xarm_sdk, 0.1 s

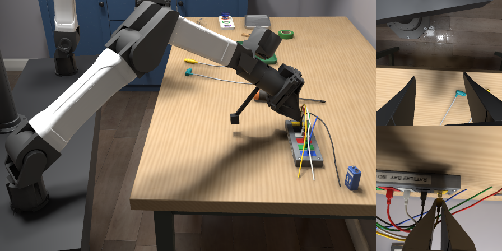R 658 -60 844, 82 -13 -55, 18 98 3, 9. L 285 285 992, -11 2 -99, 5 100 1, 75. Camera 283 -933 1369, 10 85 -51, 99 -13 -2
right.set_servo_cartesian([658.2, -60.5, 844.3, 176.6, 56.5, 166.6])
right.set_gripper_position(99)
left.set_servo_cartesian([284.9, 285.3, 992.2, 179.4, -6.2, 177.1])
left.set_gripper_position(850)

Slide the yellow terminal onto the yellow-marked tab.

right.set_servo_cartesian([658.0, -59.7, 842.8, 176.8, 56.2, 166.7])
right.set_gripper_position(50)
left.set_servo_cartesian([284.9, 285.4, 992.2, 179.4, -6.2, 177.2])
